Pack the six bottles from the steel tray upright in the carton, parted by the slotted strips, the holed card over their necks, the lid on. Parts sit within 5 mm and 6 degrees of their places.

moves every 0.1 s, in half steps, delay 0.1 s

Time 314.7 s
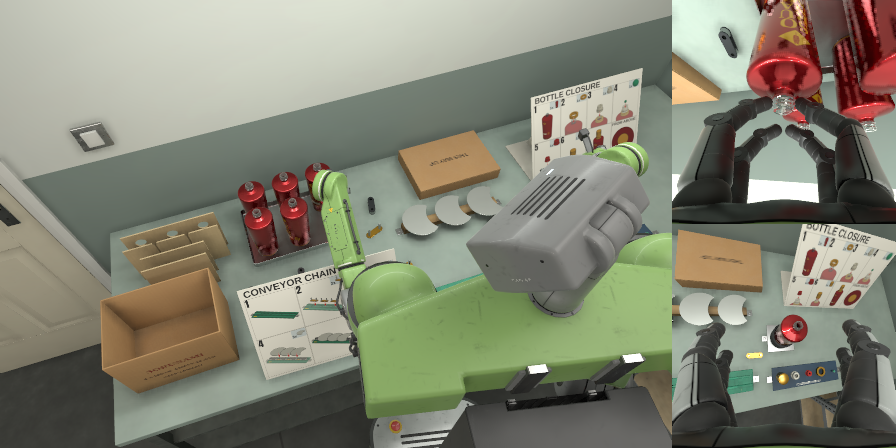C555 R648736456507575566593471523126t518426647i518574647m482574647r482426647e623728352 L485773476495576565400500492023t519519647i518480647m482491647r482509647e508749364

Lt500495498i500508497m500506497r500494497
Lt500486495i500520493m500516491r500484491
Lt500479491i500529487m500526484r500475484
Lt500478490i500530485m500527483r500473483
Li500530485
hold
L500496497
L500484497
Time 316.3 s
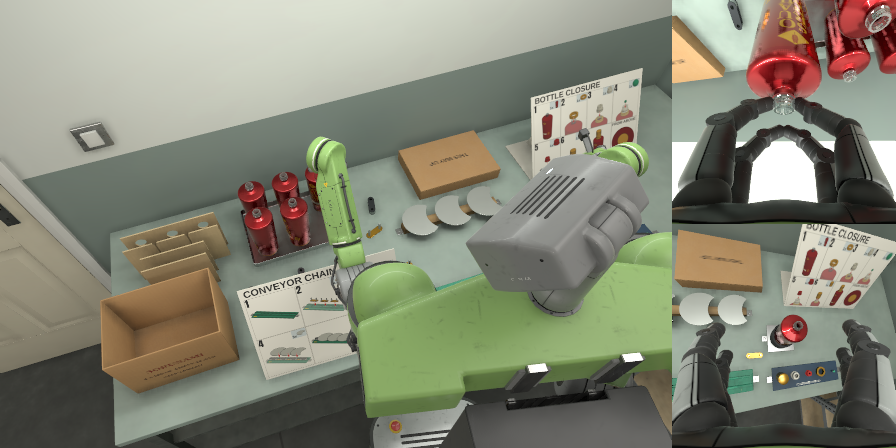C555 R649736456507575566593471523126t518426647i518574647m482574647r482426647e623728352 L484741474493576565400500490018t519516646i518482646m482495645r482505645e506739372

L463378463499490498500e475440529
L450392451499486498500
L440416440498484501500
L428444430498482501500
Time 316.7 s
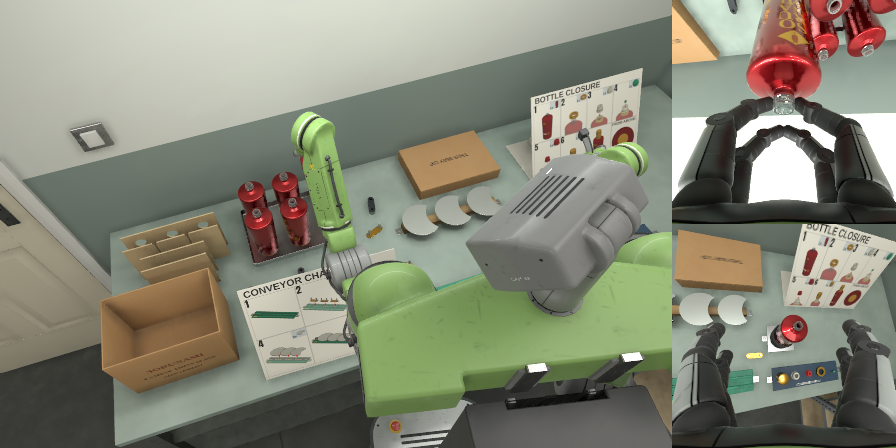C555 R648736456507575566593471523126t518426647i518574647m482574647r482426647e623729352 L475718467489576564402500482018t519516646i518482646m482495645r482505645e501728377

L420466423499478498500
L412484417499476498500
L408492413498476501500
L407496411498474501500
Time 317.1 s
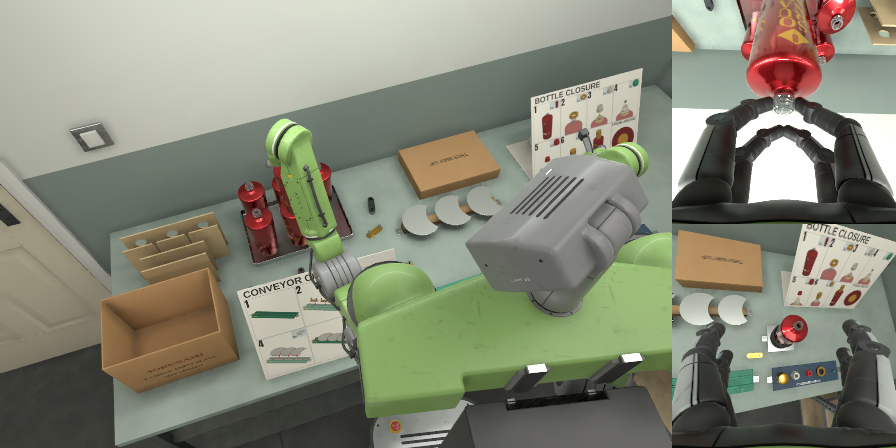C555 R648736456507575566593471523126t518426647i518574647m482574647r482426647e623729352 L461713453481576562405500470018t519516646i518482646m482495645r482505645e495725371

L409496410500474500500
L409496410499474498500
L409496410497474500500
Re500498503 L410494411498474501500e465504472
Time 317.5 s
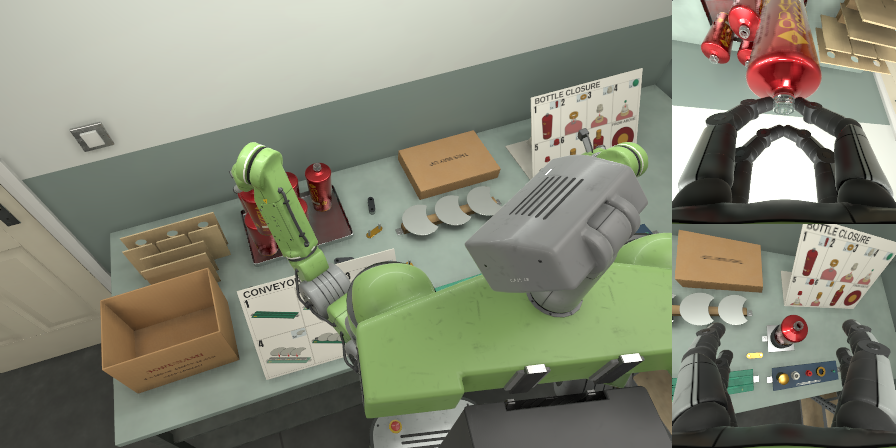C555 R648736456507575566593471523126t518426647i518574647m482574647r482426647e623729352 L438713433469576557413501451018t519516646i518482646m482495645r482505645e489726362

L410496411498474501500
L410494411500474500500
L411496413500474500500
L415494415500476500500
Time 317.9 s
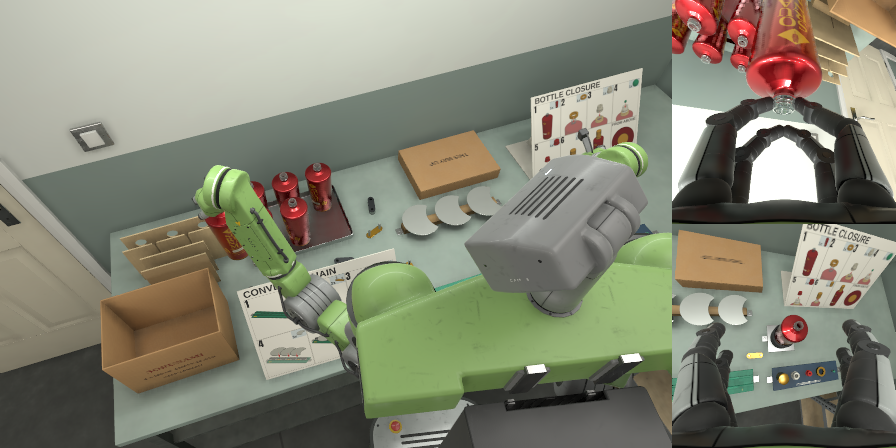C555 R648736456507575566593471523126t518426647i518574647m482574647r482426647e623728352 L418713415459576550423501436018t519516646i518482646m482495645r482505645e481726355

L419494419498478501500
L427494425498480501500
L438494435498480501500
L450494445498484501500
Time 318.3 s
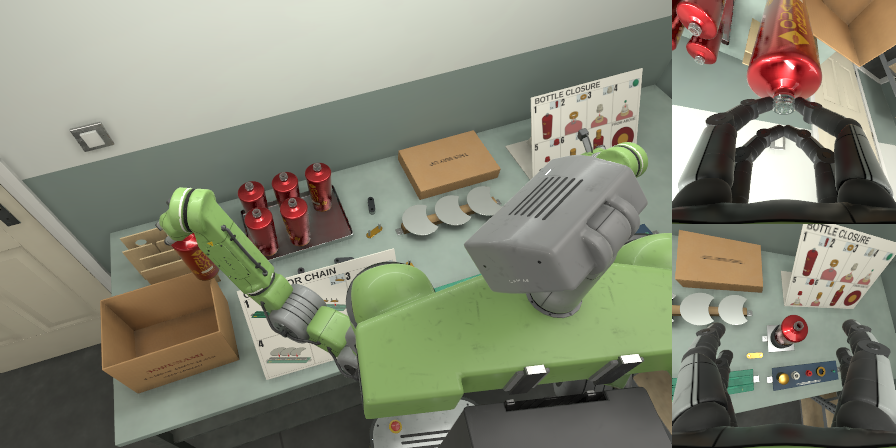C555 R648736456507575566593471523126t518426647i518574647m482574647r482426647e623728352 L401713399452577543434500425018t519516646i518482646m482495645r482505645e474725349

L459494456501486502500
L471494467501490502500
L482496476500494500500
L491508484500496500500
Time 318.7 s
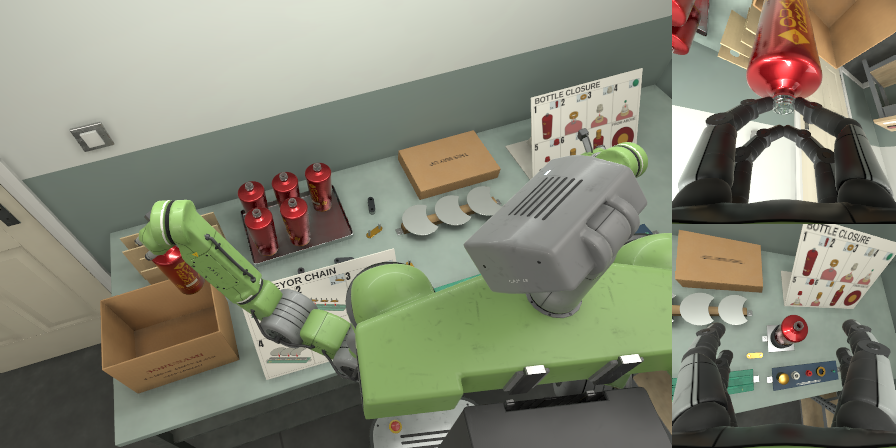C555 R648736456507575566593471523126t518426647i518574647m482574647r482426647e623728352 L392713391448576539440500420018t519516646i518482646m482495645r482505645e470724346

L498520491
L502516496498498501500
L505502496
hold
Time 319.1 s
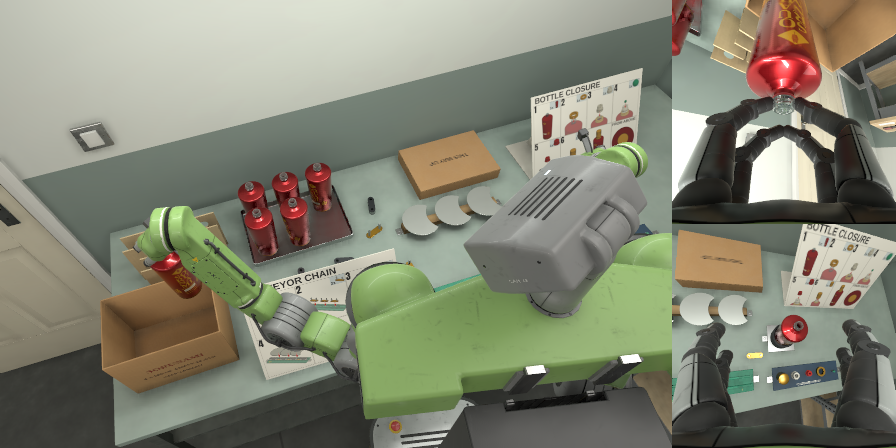C555 R648736456507575566593471523126t518426647i518574647m482574647r482426647e623728352 L390717390447576538442500419018t519516646i518482646m482495645r482505645e470726345

L505494496
L503498497
L503522497
L506550498
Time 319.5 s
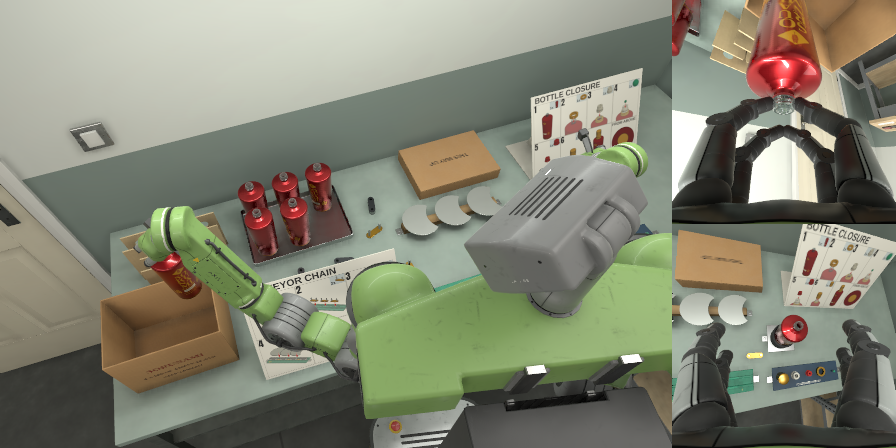C555 R648736456507575566593471523126t518426647i518574647m482574647r482426647e623728352 L390718390447576537442500419018t519516646i518482646m482495645r482505645e470726345

Re501500502 L506574498e522558492
L506588498
L504594499
L506596500
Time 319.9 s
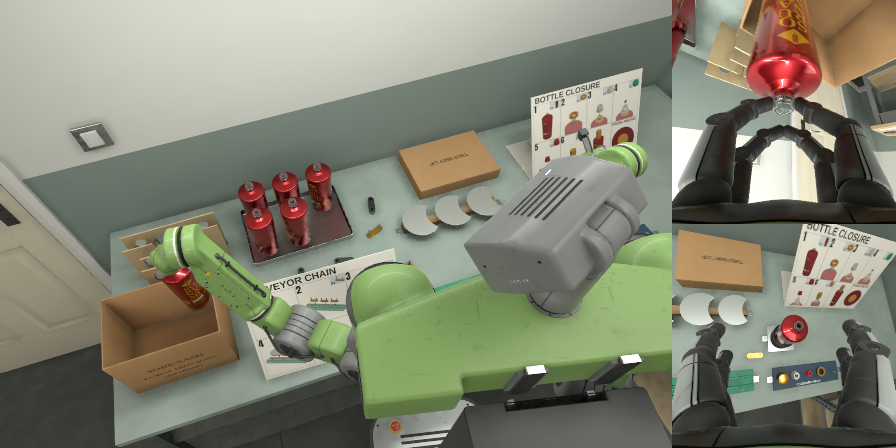C555 R648736456507575566593471523126t518426647i518574647m482574647r482426647e623728352 L391735390447576537442500419018t519516646i518482646m482495645r482505645e475737343

L506594500
L507592499i501530486
L507582499i501530486
L506574498i501530486
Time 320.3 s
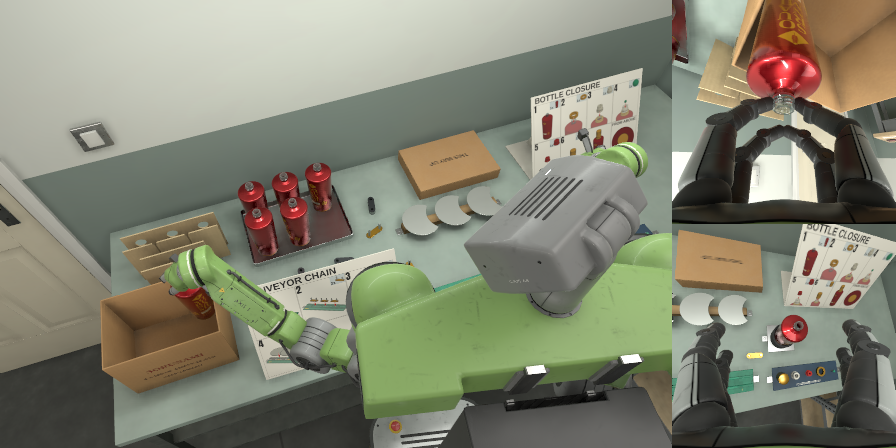C555 R648736456507575566593471523126t518426647i518574647m482574647r482426647e623728352 L391755391448576537442500419018t519516646i518482646m482495645r482505645e483747340

L504564499i501530485
L503556497i501530485
L503540497i501530485
L505526496i501530485
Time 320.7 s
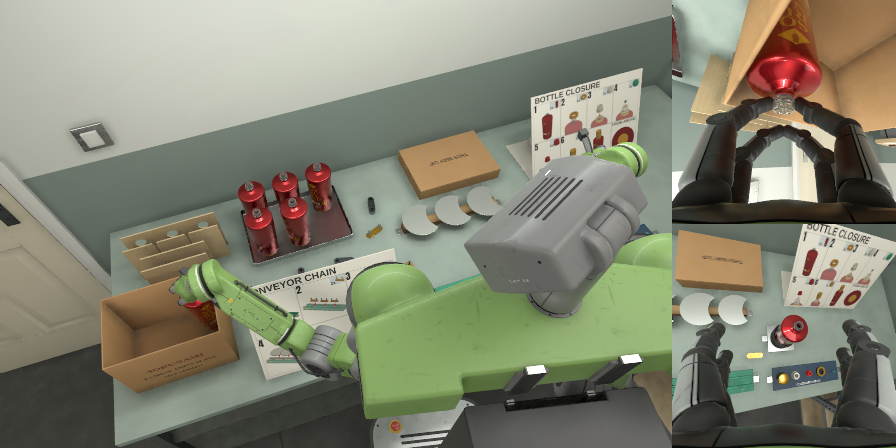C555 R648736456507575566593471523126t518426647i518574647m482574647r482426647e623728352 L391769391447576537442500419018t519516646i518482646m482495645r482505645e488752338

L505512496i501530485
Li501530485
Li501530485
Li502530485
L503498500t500483493i501523490m500521489r500479489
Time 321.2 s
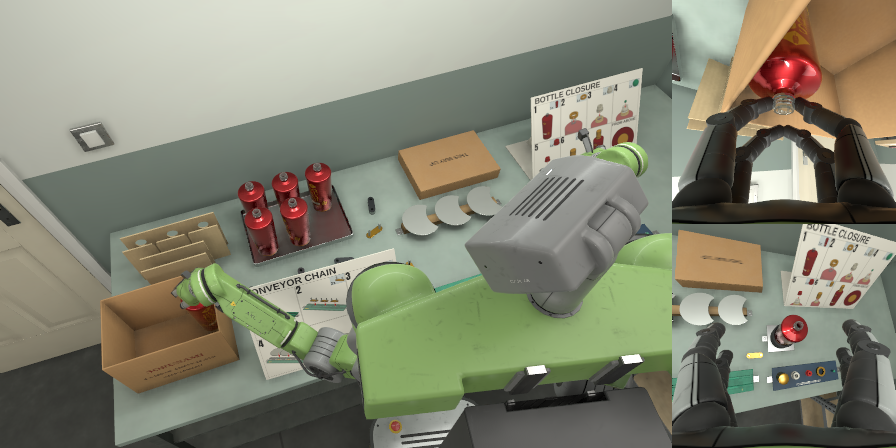C555 R648736456507575566593471523126t518426647i518574647m482574647r482426647e623728352 L391772391447576537442500419018t519516646i518482646m482495645r482505645e489754337

Lt500494498i500508498m500507497r500493497
L503498497501500502500t500501500i500499500m500499500r500501500
Lt500501500i500499500
Lt500502500i500499500m500499500r500501500
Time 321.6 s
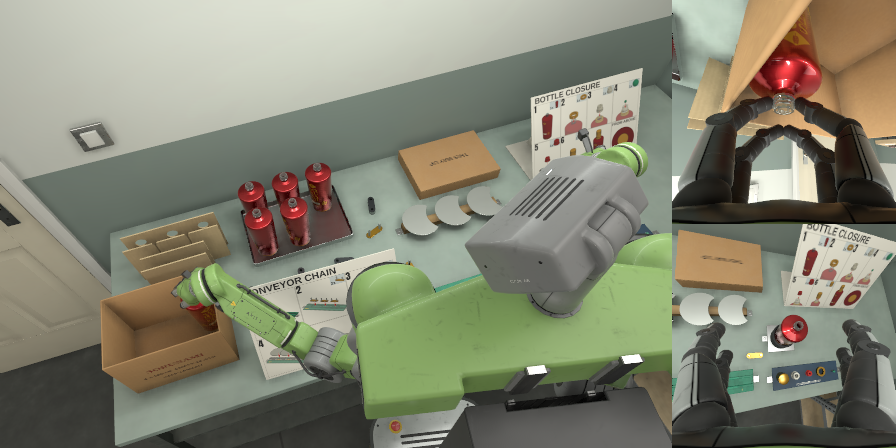C555 R648736456507575566593471523126t518426647i518574647m482574647r482426647e623728352 L391772391447576538442500419022t519518647i518480647m482493646r482507646e489754337

Lt500502500i500498500m500498500r500502500
Lt500505500i500495500m500493500r500507500
Lt500508499i500494499m500485500r500515500
Lt500505500i500497500r500514501
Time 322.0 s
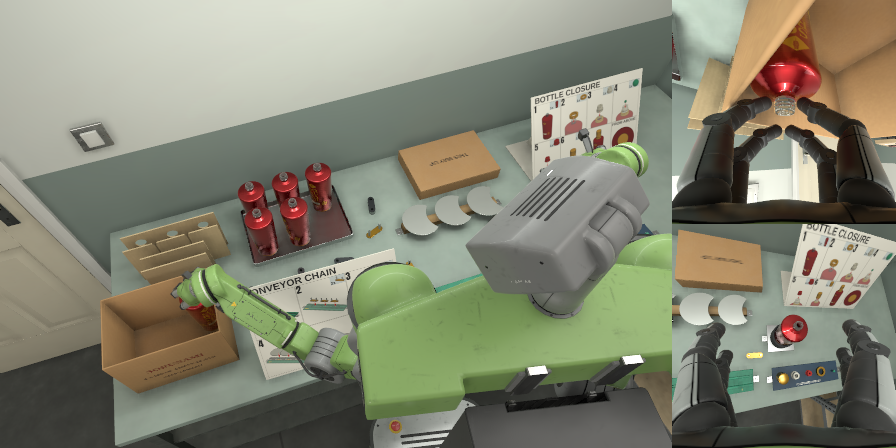C555 R648736456507575566593471523126t518426647i518574647m482574647r482426647e623728352 L391772391447576538442500419029t519523647i518478647m482489646r482511646e490754337

Lt500501500i500497500m500490501
Lt500498500
Lt500498500i500497500r500502500
hold
Lt500498500i500501500m500503500r500497500
L503500500t500495500i500504500m500505500r500495500
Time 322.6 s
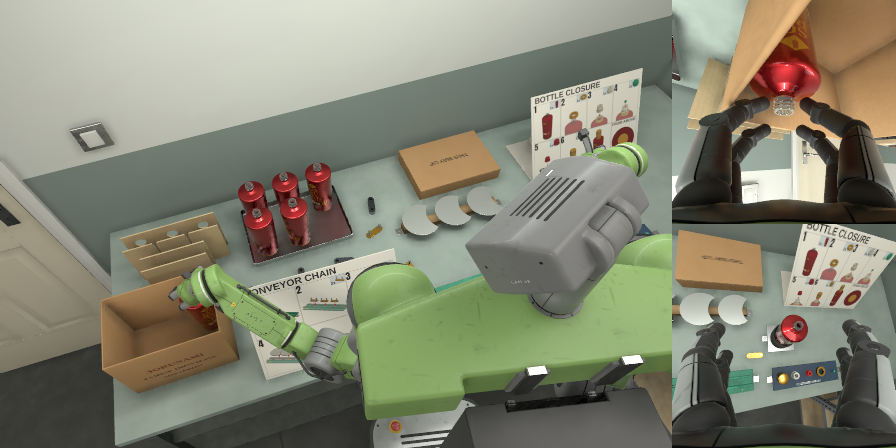C555 R648736456507575566593471523126t518426647i518574647m482574647r482426647e623728352 L391772390447576538442500419032t519524646i518476646m482477647r482523647e489754337

Lm500505500
Lt500495500i500504500m500505500r500495500
Lt499500500i500504500m500505500r500495500
Lt500501500i500504500m500505500r500495500
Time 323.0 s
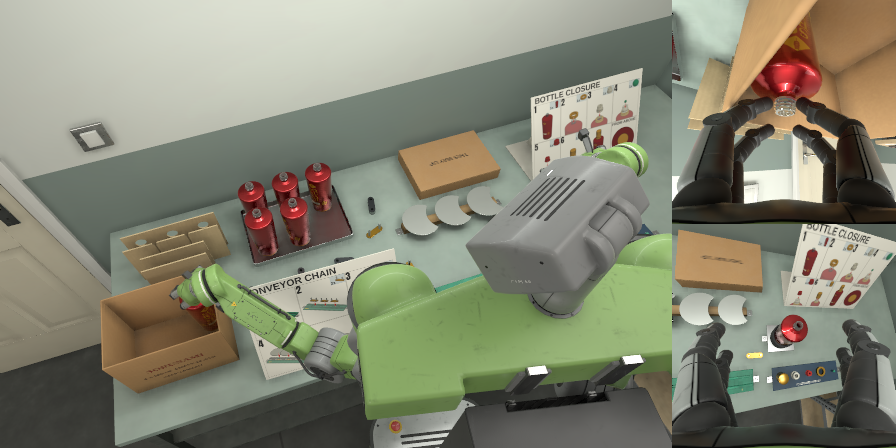C555 R648736456507575566593471523126t518426647i518574647m482574647r482426647e623728352 L391773391447576538442500419024t519520647i518480646m482482647r482518647e489754337

Li500504500m500505500r500495500
Li500499500m500505500r500495500
Lm500506500r500495500
Lm500506500r500495500
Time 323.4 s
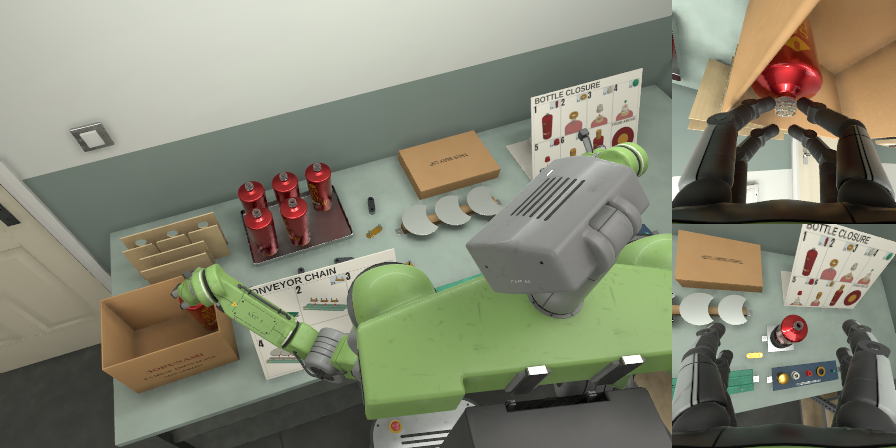C555 R648736456507575566593471523126t518426647i518574647m482574647r482426647e623728352 L391773391447576538442500419022t519521647i518483647m482488647r482512647e490754337

Lm500506500r500495500
Lm500505500r500495500
Lt500492497i500511496m500511494r500490495
Lt500497500i500502500m500503499r500497499
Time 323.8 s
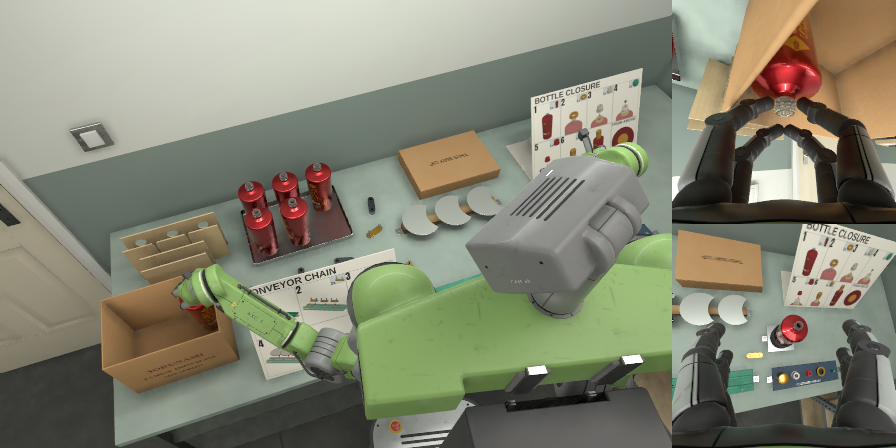C555 R648736456507575566593471523126t518426647i518574647m482574647r482426647e623728352 L391773391447576538442500419023t519521647i518482646m482494647r482507647e490754337

Lt500498500i500502500m500505498r500495498
Lt500491496i500513495m500516492r500484492
Lt500482492i500525488m500527484r500473485
Lt500480491i500529485m500531480r500469481
Lr500470481
hold
Lt500481492i500526487
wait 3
L502496499
hold
hold
L502492499
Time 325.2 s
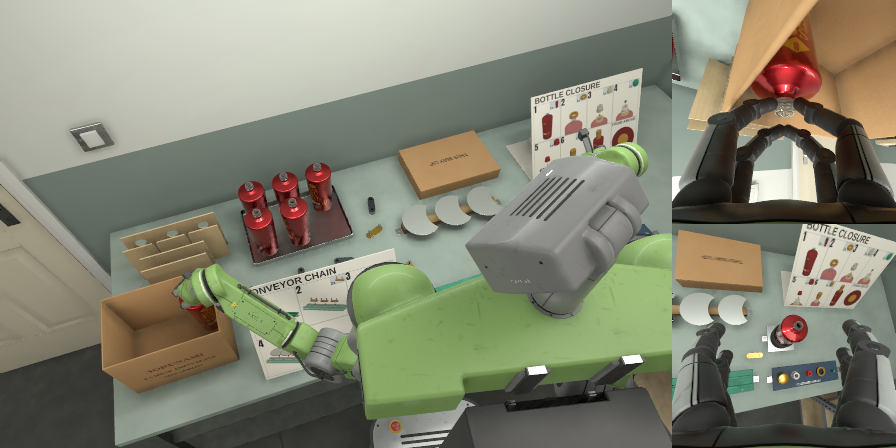C555 R648736456507575566593471523126t518426647i518574647m482574647r482426647e623728352 L391773391447576538442500419016t519517646i518485645m482495646r482505646e490754337

L502488499
L502486499
L503486497t499482492i500526487m500531481
L504488499
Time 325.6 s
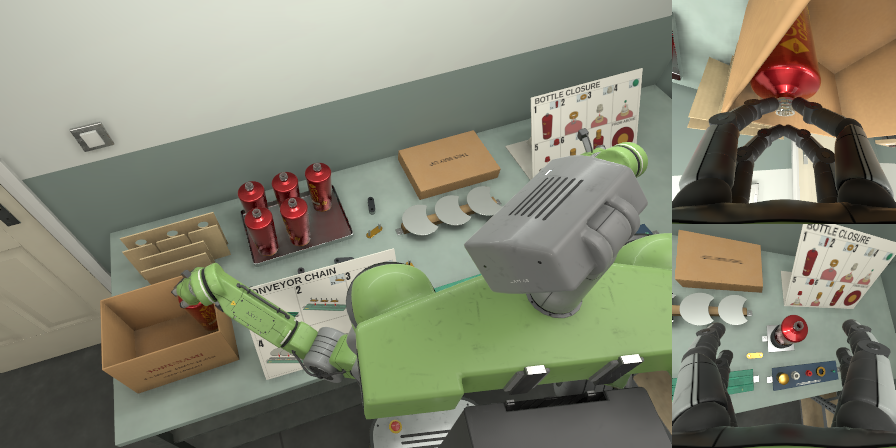C555 R648736456507575566593471523126t518426647i518574647m482574647r482426647e623728352 L391772391447576538442500419013t519516645i518487645m482495646r482505646e489754337

hold
L507494499
L506494500
L506494500
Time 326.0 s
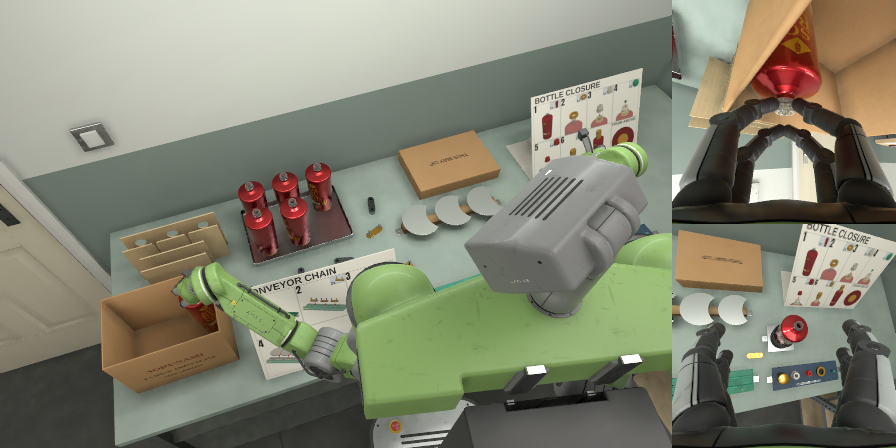C555 R648736456507575566593471523126t518426647i518574647m482574647r482426647e623728352 L392771391447576538442500419013t518516645i518487645m482496646r482505646e489754337

L506494500
L506496500
L504498499
L504502499
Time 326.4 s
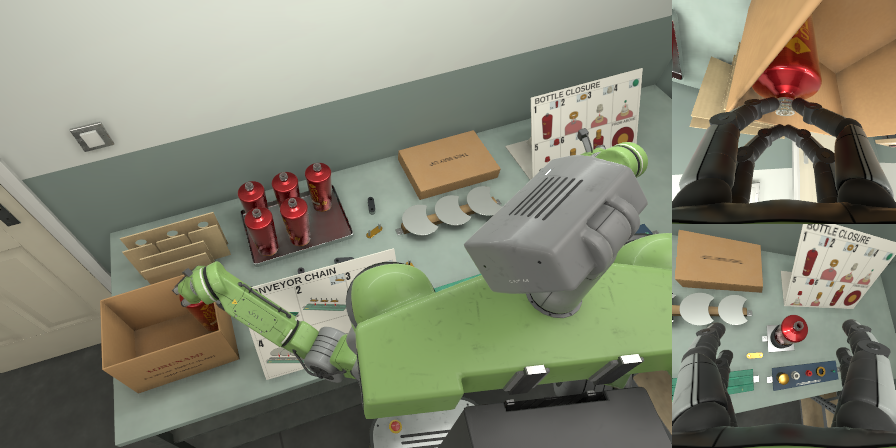C555 R648736456507575566593471523126t518426647i518574647m482574647r482426647e623728352 L392771392447576538442500419013t518516645i518487645m482496646r482505646e490754337

L505504496
L505504496
hold
hold
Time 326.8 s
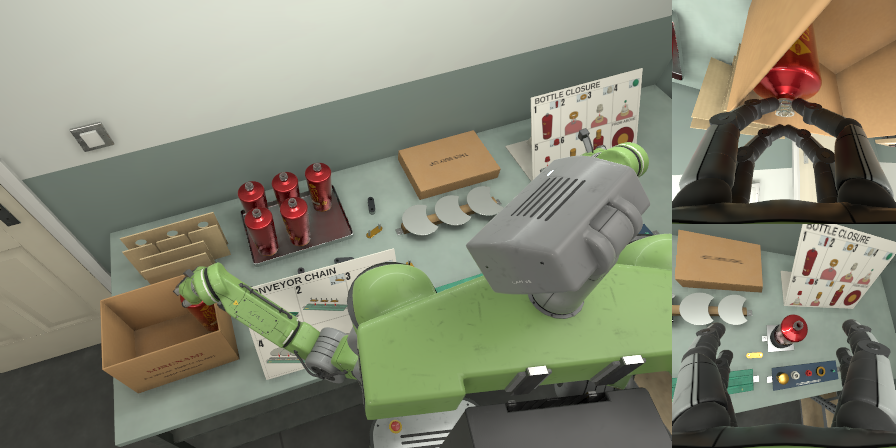C555 R648736456507575566593471523126t518426647i518574647m482574647r482426647e623728352 L392772391447576538442500419013t518516645i518487645m482496646r482505646e490754337

L500502500
Lt500486494i500520490m500524486r500476487
Lt500495498i500507497m500509496r500491496
Lt500501500i500499500m500499500r500501500
Lt500501500i500499500m500499500
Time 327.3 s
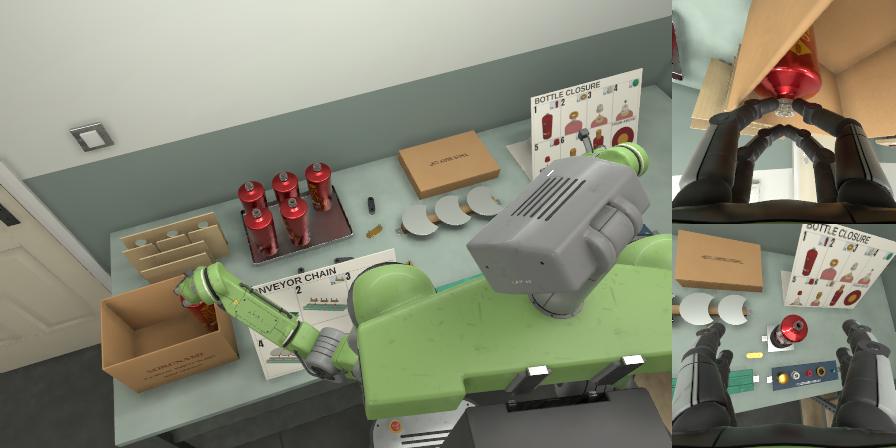C555 R648736456507575566593471523126t518426647i518574647m482574647r482426647e623728352 L392772392447576538442500419014t518516646i518486645m482495647r482506647e490754337

Lt500501500i500499500m500499500r500501500
Lt500502500i500498500m500498500r500502500
Lt500505500i500494500m500494499r500506499
Lt500510500i500488501m500485499r500515499
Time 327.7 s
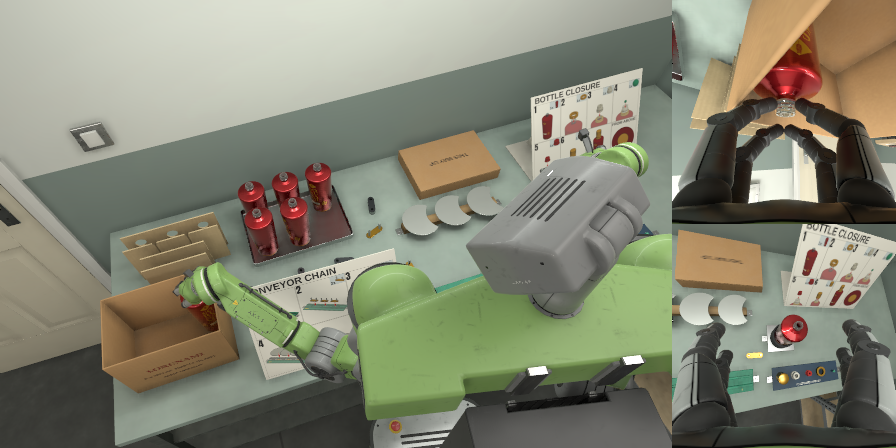C555 R648736456507575566593471523126t518426647i518574647m482574647r482426647e623728352 L392772392447576538442500419019t518520646i518485645m482492647r482509647e490754337

Lt500511501i500486502m500485500r500514500
Lt500507501i500485502
L504500499501500502500t501500500i500488501
Lt500495500i500490501m500498500
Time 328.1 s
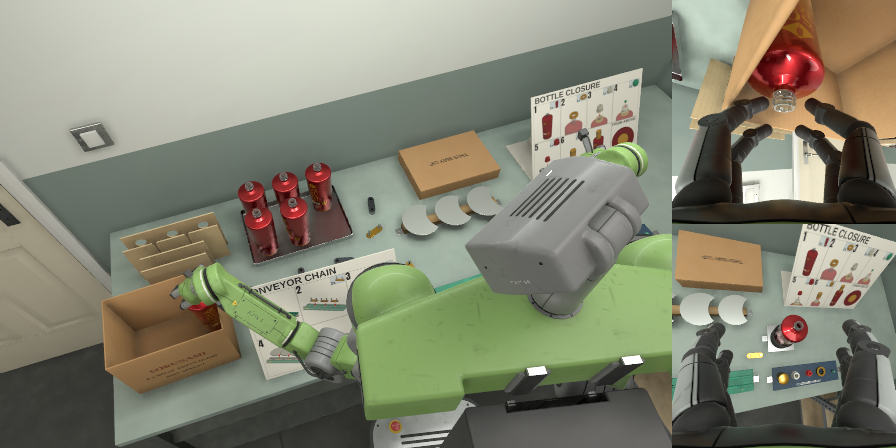C555 R648736456507575566593471523126t518426647i518574647m482574647r482426647e623728352 L392772391447576538442500419039t518530647i518476646m482478647r482522646e490754337

Lt500494500r500501500
hold
Li500496500
Li500498500
L503494500
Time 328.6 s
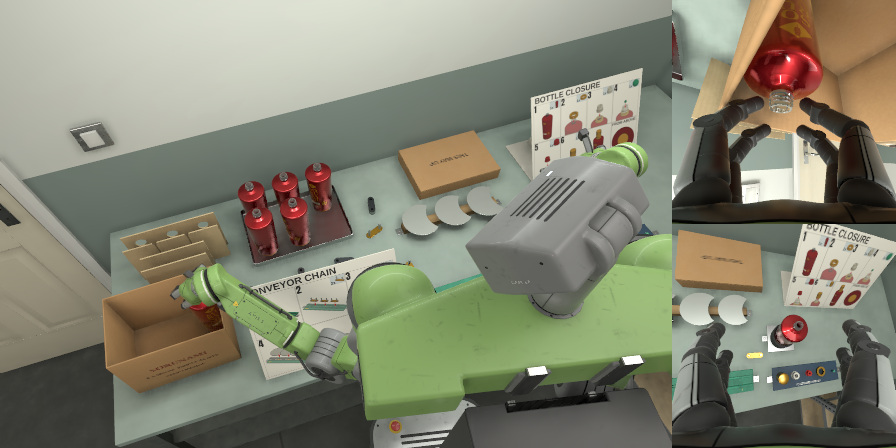C555 R648736456507575566593471523126t518426647i518574647m482574647r482426647e623728352 L392772391447575538442500419038t518524647i518470647m482476647r482524646e490754337

L503488500i500499500
L502482499i500499500
L503478497i500500501
L503476497
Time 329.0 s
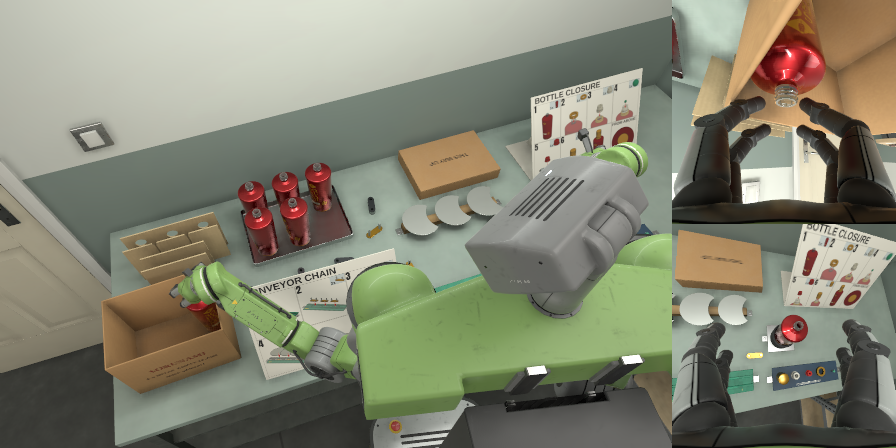C555 R648736456507575566593471523126t518426647i518574647m482574647r482426647e623728352 L392770392447575538442500419037t518524647i518471647m482476647r482524646e490754337

L502474499i500504500
L502480499i500506499
hold
hold
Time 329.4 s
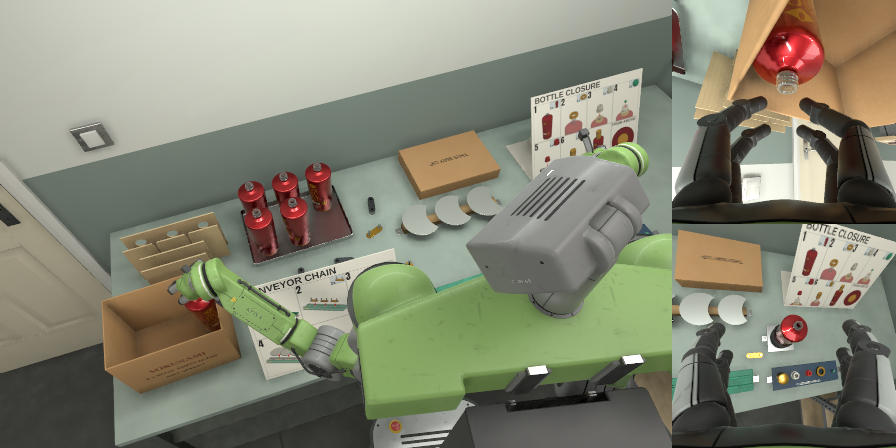C555 R648736456507575566593471523126t518426647i518574647m482574647r482426647e623728352 L392766392446575538442500419034t518524647i518474647m482476647r482524646e489753338

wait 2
L500476497500492500500t500503500i500497500m500497500r500503500
L502456496500482500500
L503454497500468500500m500497500
L505472496500456497500
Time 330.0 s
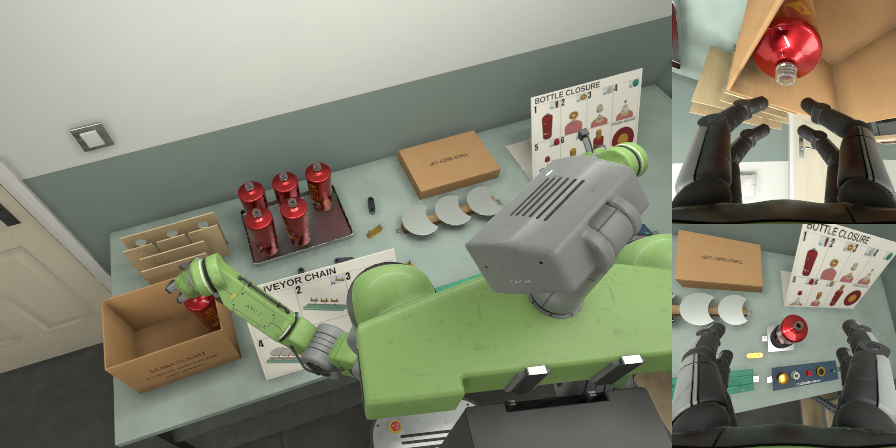C555 R648736456507575566593471523126t518426647i518574647m482574647r482426647e623728352 L392762391444575535447500415036t518527647i518474646m482474647r482526646e488751339

L505484493500442497500
L503494492499434498500
L505506493499438498500
L503516495499446498500
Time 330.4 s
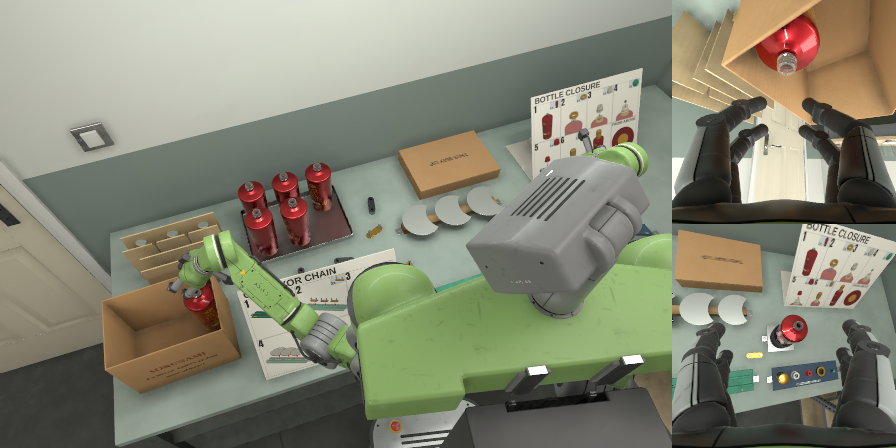C555 R648736456507575566593471523126t518426647i518574647m482574647r482426647e623728352 L392759390436576512482500402038t518527647i518473647m482473647r482527646e488749345

L503534495499460498500
L503542495500474500500
L503532495500488500500
hold
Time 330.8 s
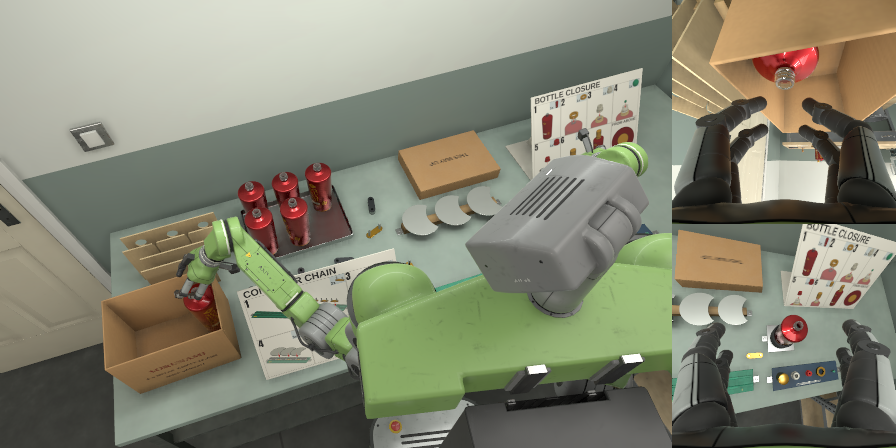C555 R648736456507575566593471523126t518426647i518574647m482574647r482426647e623728352 L393765388437577492513500401038t518527647i518473647m482473647r482527646e487748349

L502500499
hold
hold
hold
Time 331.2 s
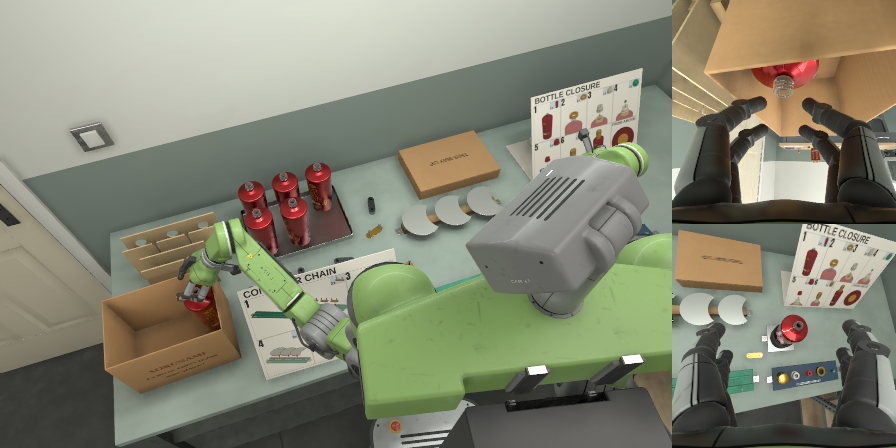C555 R648736456507575566593471523126t518426647i518574647m482574647r482426647e623728352 L393767388437577491514500401038t518527647i518473647m482473647r482527646e488748349

L502514499t500495500i500505500m500505500r500495500
L503528500502500499500
L503532500t500495500i500505500m500505500r500495500
L502522499t500495500i500505500m500506500r500495500
Lt500495500i500505500m500505500r500495500
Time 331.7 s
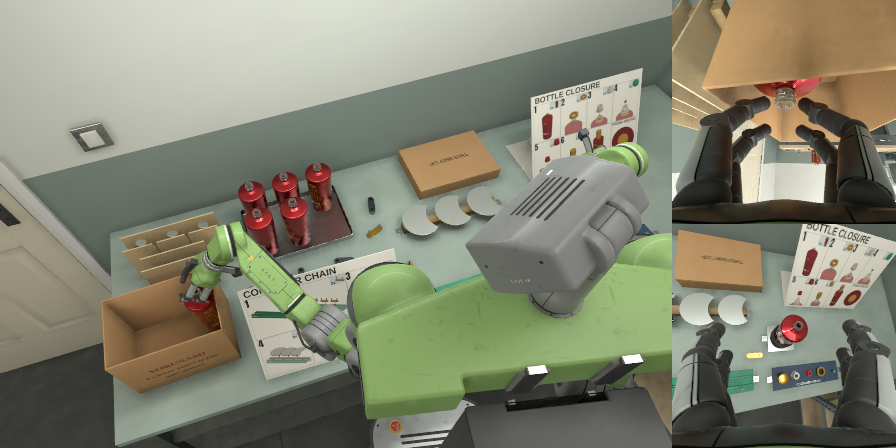C555 R648736456507575566593471523126t518426647i518574647m482574647r482426647e623728352 L393771389437577491514500401030t518523647i518477647m482477647r482523646e488749348

Lt500495500i500505500m500506500r500495500
Lt501500500i500505500m500506500r500495500
L502500499t500501500i500500499m500506500r500495500
L502500499m500506500r500495500
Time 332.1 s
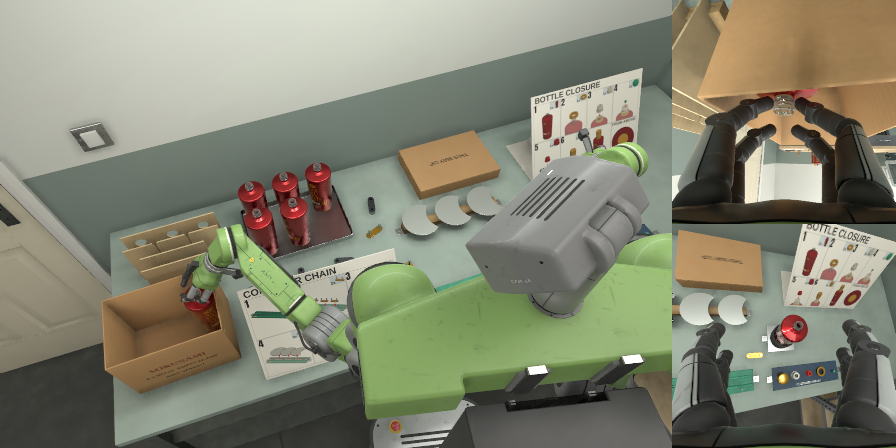C555 R648736456507575566593471523126t518426647i518574647m482574647r482426647e623728352 L393773388437577491514500401022t518519647i518481647m482484647r482516647e489750348

Li500499500m500506500r500495500
Lm500506499r500495500
Lm500506499r500495500
Lm500505500r500495500
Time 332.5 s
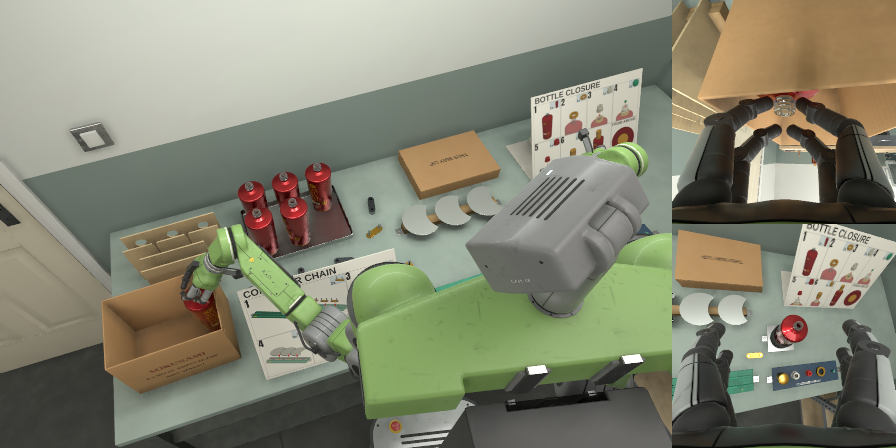C555 R648736456507575566593471523126t518426647i518574647m482574647r482426647e623728352 L393773389437577491514500401024t518520647i518480647m482491647r482511647e489750348

Lr500495500
Lt500490497i500513496m500510495r500489495
Lt500482493i500525490m500521487r500478487
Lt500477489i500532484m500529480r500471480
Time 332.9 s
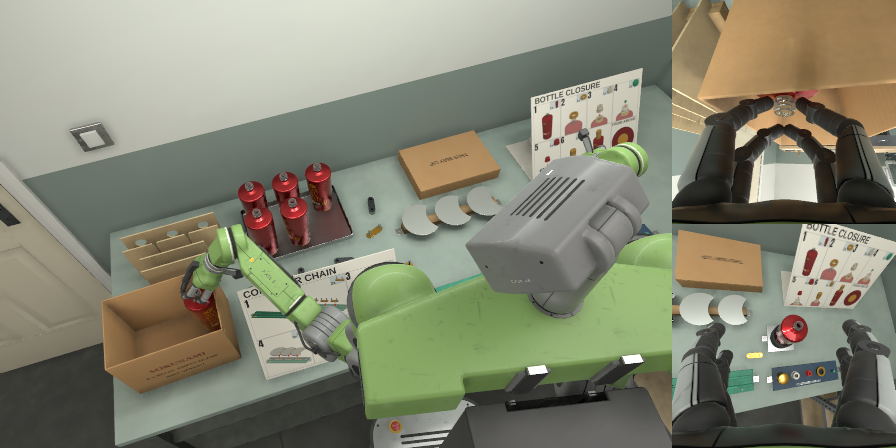C555 R648736456507575566593471523126t518426647i518574647m482574647r482426647e623728352 L393773388437577491514500401021t518519647i518482647m482494647r482507647e489750348

Lm500528482r500472482
Lt500478490
hold
L502496499
L502492499
L502488499
L502486499
L502486499
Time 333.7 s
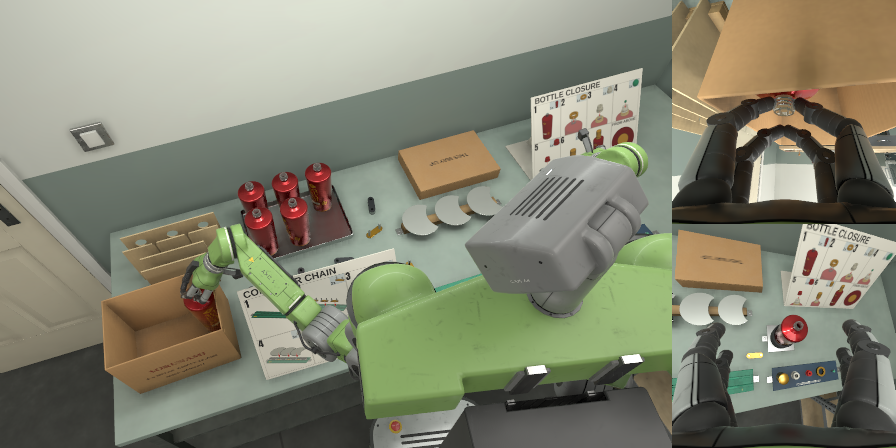C555 R648736456507575566593471523126t518426647i518574647m482574647r482426647e623728352 L393773389437578491514500401018t518517646i518483646m482496646r482505646e489750348

L503488500
L503490500
L501492502
L500494503
